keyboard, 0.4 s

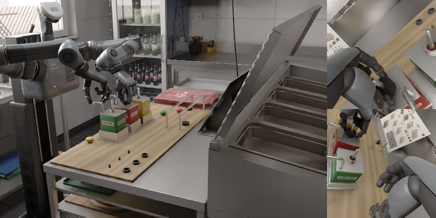R -278 415 1426, -2 100 -1, 88 2 48, 36, tips 17 21 124, 26 73 125, 6 73 125, -13 40 66. L -184 491 1669, -1 100 1, -85 -1 53, 18, tips 17 -22 124, 26 -70 125, 6 -44 72, -13 -40 64. Base. Camera 649, -1 31 95, 100 2 0

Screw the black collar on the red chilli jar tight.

L> s3 e44 x15 thumb -1 -3 -1 index 0 2 -1 middle 0 0 -4 ring 0 0 -4
